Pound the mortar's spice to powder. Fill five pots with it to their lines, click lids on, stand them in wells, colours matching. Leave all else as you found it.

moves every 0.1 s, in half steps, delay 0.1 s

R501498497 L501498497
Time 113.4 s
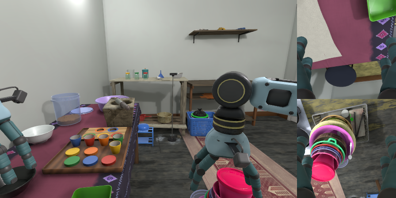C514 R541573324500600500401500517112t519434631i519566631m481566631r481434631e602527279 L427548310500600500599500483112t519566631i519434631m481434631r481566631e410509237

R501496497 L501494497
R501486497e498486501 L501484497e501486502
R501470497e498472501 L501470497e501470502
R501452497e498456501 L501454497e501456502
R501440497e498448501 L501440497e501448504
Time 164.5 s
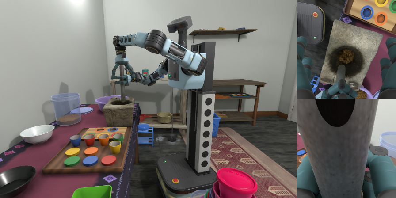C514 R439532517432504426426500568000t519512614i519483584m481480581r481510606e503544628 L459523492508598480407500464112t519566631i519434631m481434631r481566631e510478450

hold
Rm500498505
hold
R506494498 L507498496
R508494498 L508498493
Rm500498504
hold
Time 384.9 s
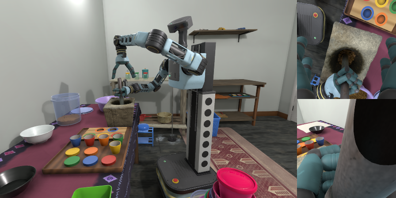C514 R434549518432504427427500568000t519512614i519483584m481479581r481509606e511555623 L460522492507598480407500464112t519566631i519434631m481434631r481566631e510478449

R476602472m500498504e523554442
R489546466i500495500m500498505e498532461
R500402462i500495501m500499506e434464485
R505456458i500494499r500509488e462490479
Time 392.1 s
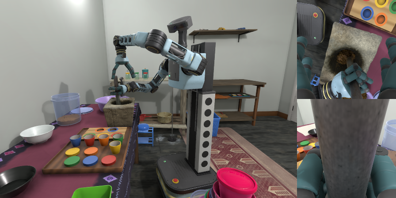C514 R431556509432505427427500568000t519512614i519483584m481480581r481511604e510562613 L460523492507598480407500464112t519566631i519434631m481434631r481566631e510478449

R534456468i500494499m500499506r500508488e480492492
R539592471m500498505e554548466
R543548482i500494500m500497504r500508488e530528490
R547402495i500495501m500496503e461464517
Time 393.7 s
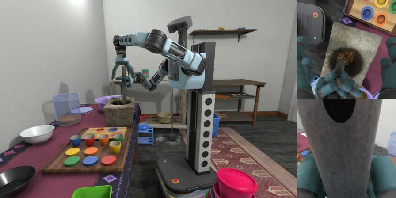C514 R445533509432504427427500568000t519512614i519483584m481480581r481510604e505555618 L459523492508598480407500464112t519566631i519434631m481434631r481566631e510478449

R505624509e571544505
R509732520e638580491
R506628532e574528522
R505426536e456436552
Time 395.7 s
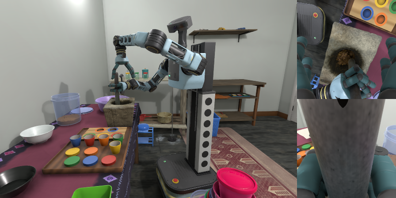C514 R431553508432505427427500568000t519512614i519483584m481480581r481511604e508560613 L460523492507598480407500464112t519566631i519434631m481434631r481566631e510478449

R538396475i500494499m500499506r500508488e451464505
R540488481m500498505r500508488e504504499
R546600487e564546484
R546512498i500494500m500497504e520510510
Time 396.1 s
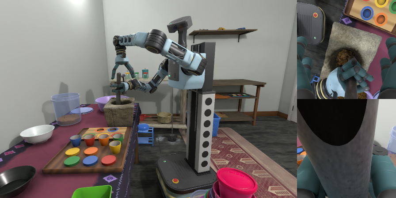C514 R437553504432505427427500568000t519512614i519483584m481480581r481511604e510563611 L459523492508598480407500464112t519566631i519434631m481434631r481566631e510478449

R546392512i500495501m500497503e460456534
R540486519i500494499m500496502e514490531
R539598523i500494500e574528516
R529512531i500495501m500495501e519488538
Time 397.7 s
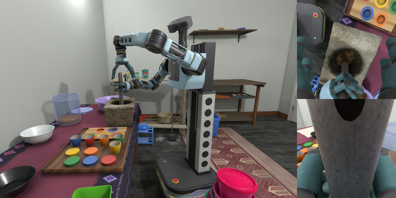C514 R435544518432504427427501568000t519512614i519483584m481479581r481509605e509553624 L459523492508598480407500464112t519566631i519434631m481434631r481566631e510478449

R483620487i500495501e533554458
R486448477m500500507e449470491
R490374470i500494499e410432508
R486498464m500500508e471500474
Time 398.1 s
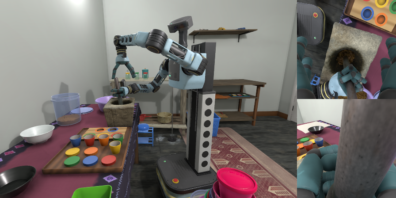C514 R431547514432504427427501568000t519512614i519483584m481480581r481510604e508556620 L459523492508598480407500464112t519566631i519434631m481434631r481566631e510478449

R498598463m500500507e520546452
R511494461i500494500r500508488e477502474
R524398463i500494499e439458494
R526500462m500499506r500508488e497510478
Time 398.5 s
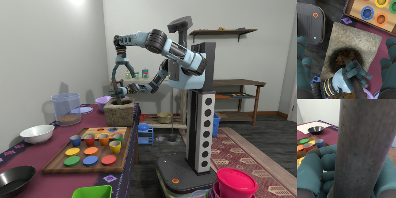C514 R431547508432504427427500568000t519512614i519483584m481480581r481511604e505557615 L460523492507598480407500464112t519566631i519434631m481434631r481566631e510478449

R534598468e547550464
R539494479i500495501m500498505r500508488e498504494
R541342489i500494499m500498504e426434519
R530326497m500497504e416422525
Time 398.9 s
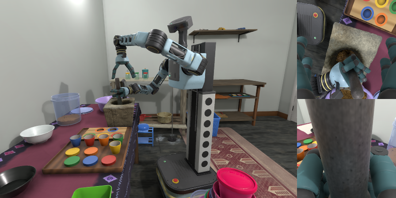C514 R436546504432505427427500568000t519512614i519483584m481480581r481511604e506559612 L460523492507598480407500464112t519566631i519434631m481434631r481566631e510478449

R525390498m500497503e442444516
Ri500495501m500496503e476472510
Rm500496502e487486506
Ri500496501e491488505
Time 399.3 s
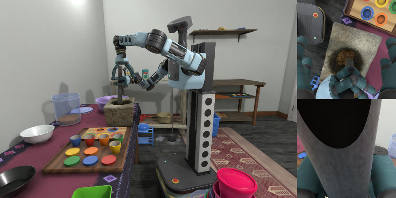C514 R439533504432504427427500568000t519512614i519483584m481480581r481511604e500553614 L460523492507598480407500464112t519566631i519434631m481434631r481566631e510478449

Rm500495501e491490505
Re491490505
R504502499e495494504
R512606498e552544498
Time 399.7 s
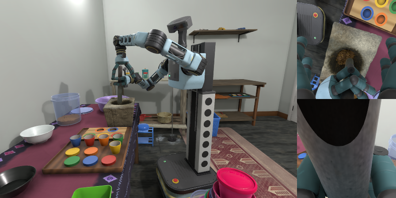C514 R438533504432504427427500568000t519512614i519483584m481480581r481510604e500553614 L460523492508598480407500464112t519566631i519434631m481434631r481566631e510478449

R523726499e627598476
R534638508e583558503
R540438519e478466535
R538432528e475458548
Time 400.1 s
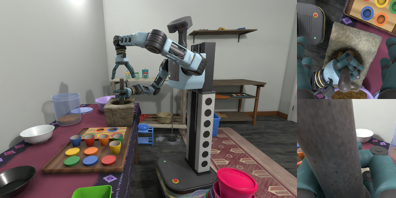C514 R442552505432504427427500568000t519512614i519483584m481479580r481510604e512562614 L460523492507598481407500464112t519566631i519434631m481434631r481566631e510478449

R531580530e563518520
R524588534m500496502e556512530
R510420537e460438553
R500418540e453434557
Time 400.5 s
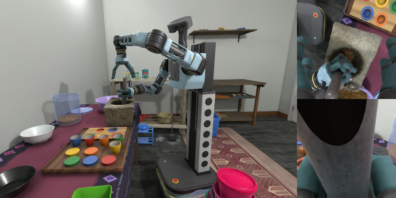C514 R445553511432505427427500568000t519512614i519483584m481479581r481510604e515561619 L460522492507598481407500464112t519566631i519434631m481434631r481566631e510478449

R491562538m500497503e539506517
R492604534e552520511
R485462526m500497504e466452532
R476388523m500498504r500509488e416410546
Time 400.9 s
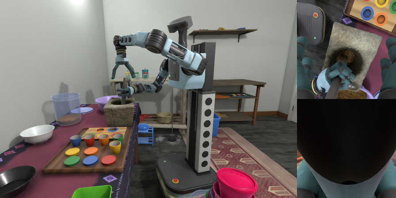C514 R443554515432504426426500568000t519512614i519483584m481479581r481509605e517559622 L461522491507598481407500464112t519566631i519434631m481434631r481566631e510478449

R464504520m500498505r500509488e475478512
R468618512r500509488e538542473
R474534498m500499506e494508487
R477380488i500495501e421436509
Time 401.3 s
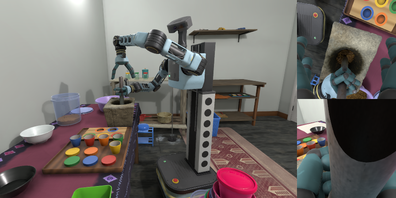C514 R437555518432504426426501568000t519512614i519483584m481479581r481509605e515558622 L460522492507598480407500464112t519566631i519434631m481434631r481566631e510478449

R471448482i500494499m500500507r500509488e448474494
R472594478m500500507e516544451
R484564469m500499506r500509488e500530462
R497406463i500495501e431456489
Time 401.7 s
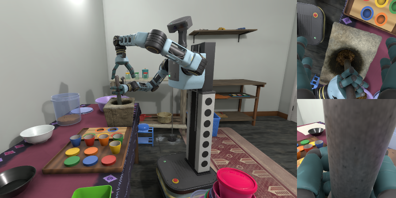C514 R431556514432505427427501568000t519512614i519483584m481480581r481510604e512560618 L460523492507598480407500464112t519566631i519434631m481434631r481566631e510478449

R505446458i500494499e451478486
R507584458m500498505e525546448
R519562462m500498504e514534466
R530408469i500494500m500497504r500508488e448464496
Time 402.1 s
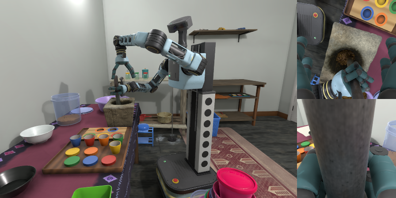C514 R431556508432505427427500568000t519512614i519483584m481480581r481511604e509561612 L460522492507598480407500464112t519566631i519434631m481434631r481566631e510478449

R538446473i500494499m500498505e475484500
R540586474e555548470
R546562485i500494500m500497504e539532492
R548402499i500495501m500497503e464464520
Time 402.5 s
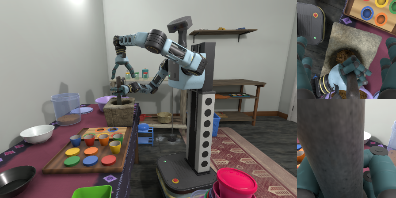C514 R437556504432505427427500568000t519512614i519483584m481480580r481511604e511564610 L460523492507598480407500464112t519566631i519434631m481434631r481566631e510478449

R544444511i500494499m500498504r500508488e487476531
R542586514e571532506
R539560523i500495501m500497504e548514525
R531402532i500496501m500497503e463446548
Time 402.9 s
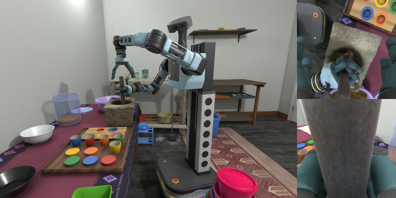C514 R443556506432505427427500568000t519512614i519483584m481480581r481511604e515564613 L460523492507598480407500464112t519566631i519434631m481434631r481566631e510478449

R520440538m500496502e477458554
R514586537e563518520
R508574537m500495501e547506529
R499408536e451430551
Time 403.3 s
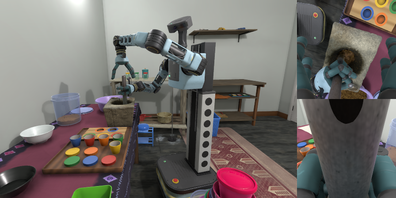C514 R445555511432504426426500568000t519512614i519483584m481480581r481510605e518562619 L460523492507598480407500464112t519566631i519434631m481434631r481566631e510478449

R487416538r500509488e444430554
R478564535m500496501r500509488e526506510
R479610526m500496502e542524499
R477470514e462460520
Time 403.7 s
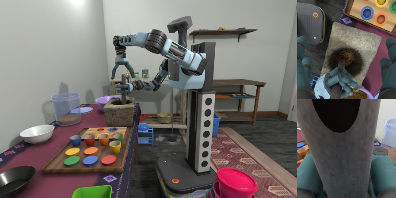C514 R441555517432503426426500568000t519512614i519483584m481479582r481509606e518560622 L460523492508598480407500464112t519566631i519434631m481434631r481566631e510478449

R476378510i500495501m500496503r500509488e407408538
R464492505i500494499m500497503e463478503
R468610498i500494500e521538466
R474536485i500495501m500498504e483506480
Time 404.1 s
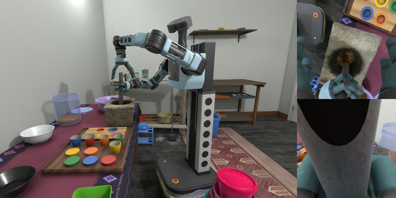C514 R435553518432505427427501568000t519512614i519483584m481479581r481509605e513557623 L459523492508598480407500464112t519566631i519434631m481434631r481566631e510478449

R484380478m500498505e420440500
R488412475i500494499e441466492
R489552472m500499506e508534460
R495656470i500494500e555578436
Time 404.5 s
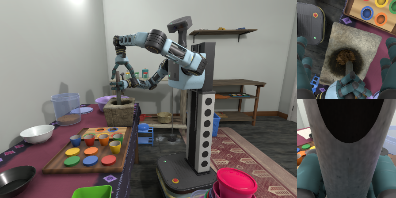C514 R431547514432505427427500568000t519512614i519483584m481479581r481510605e507555619 L459523492508598480407500464112t519566631i519434631m481434631r481566631e510478449

R502514466i500495501r500509488e490514470
R510350467e414434500
R515312474i500494499m500499506e402416515
R517368486r500508488e431434514
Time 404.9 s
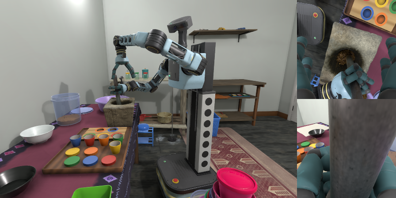C514 R431539509432504427427500568000t519512614i519483584m481480581r481510605e502554616 L459523492508598480407500464112t519566631i519434631m481434631r481566631e510478449

Ri500494500m500498505e469466508
R508478499i500495501m500498504
Ri500496501m500497504
Rm500497503
